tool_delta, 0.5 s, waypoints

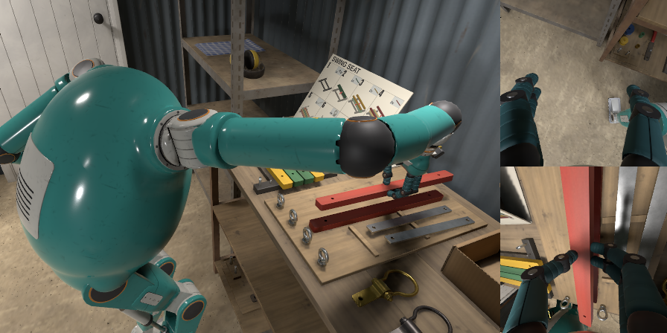R 382 519 709, -10 96 27, 34 29 -90, 17, tips 0 -17 144, 12 17 145, -12 17 145. L -429 858 1121, 39 86 33, 65 0 -76, 126, tips 0 75 145, 12 -74 147, -12 -74 147. Base. Camera 1441, 2 55 83, 100 -3 0

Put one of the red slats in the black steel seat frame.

R414378531505519556485t500529484i500477490m500477490
